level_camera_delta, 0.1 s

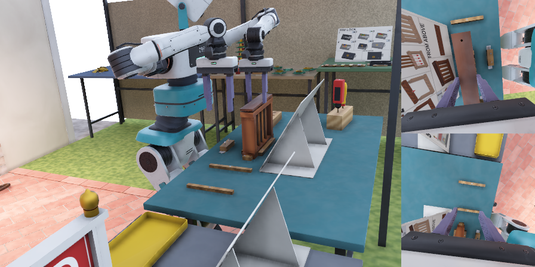R 40 314 1231, 0 100 1, -89 0 45, 66. L 204 367 1517, 0 100 -1, -90 1 45, 52. Base. Camera 577, -2 31 95, 100 8 0

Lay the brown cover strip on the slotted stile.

R500500500 L500504500501501500490 B500500500
